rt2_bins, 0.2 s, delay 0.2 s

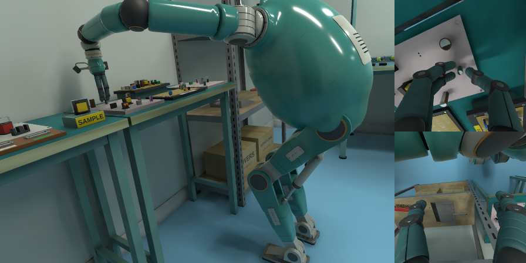R 220 -283 1036, 1 -1 -100, 0 100 -1, 126, tips 0 -75 146, 12 74 147, -12 74 147. L 585 482 843, 1 -1 -100, 93 -38 1, 17, tips 0 18 145, 12 -16 147, -12 -16 147. Base. Camera -321 1001 949, 62 -73 -29, -78 -61 -12

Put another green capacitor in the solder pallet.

0 128 128 128 128 128 128 0 128 128 128 128 128 128 128 128 128 128 128 126 128 128 128 219 128 128 128 128 128 128 128 128 128 128 128 128
